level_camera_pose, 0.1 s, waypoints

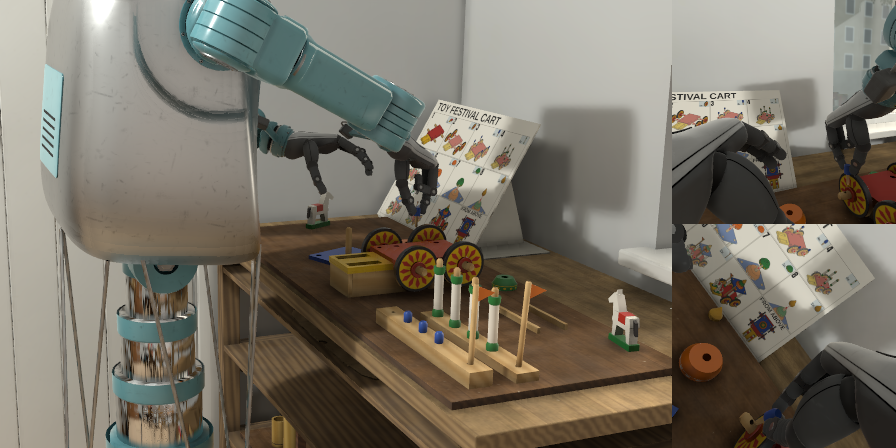R 157 420 1922, 5 99 -9, 85 1 53, 1, tips 15 35 124, 16 58 125, 7 45 63. L 23 384 2020, 52 65 -56, -85 34 -40, 89, tips 15 5 124, 21 -98 125, 4 -99 125. Base. Camera 1307, 0 23 97, 100 -2 0
R539605730505599491585501553001t500500500i500500500m500500500 L506596755552565444415534460089t500500500i500500500m500500500 B500500500

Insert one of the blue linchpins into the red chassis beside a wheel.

R542609731505600493584500554000t501512496i502489496 L506596755551565444414534461089i500499500m500499500 B500499500
